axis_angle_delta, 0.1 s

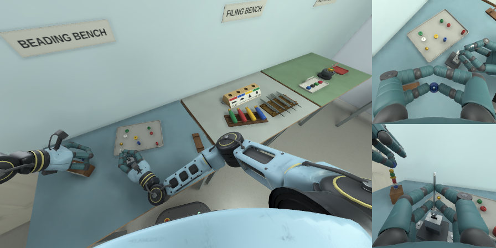R 393 194 107, 80 60 0, 60 -80 0, 1, tips 19 -8 131, 19 9 132, -19 9 131, -19 -9 131. L 403 308 163, 46 -35 -82, -61 -79 0, 0, tips 19 6 108, 19 -7 108, -19 -15 109, -19 15 109. Base. Camera 125 -13 616, 59 -13 -79, -21 -98 0

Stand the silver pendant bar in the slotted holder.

right position: -0.1 -0.1 -0.2; rotation: -0.15 -0.52 -0.84 1.8; gripper: 0.0; thumb: 0.0 0.3 -0.1; index: 0.0 -0.4 0.0; middle: 0.0 -0.2 -0.1; ring: 0.0 0.2 -0.1
left position: 0.0 0.0 0.0; thumb: 0.0 -0.1 -0.1; index: 0.0 0.2 -0.1; middle: 0.0 0.3 -0.1; ring: 0.0 -0.4 -0.2
base: 0.0 0.0 0.0
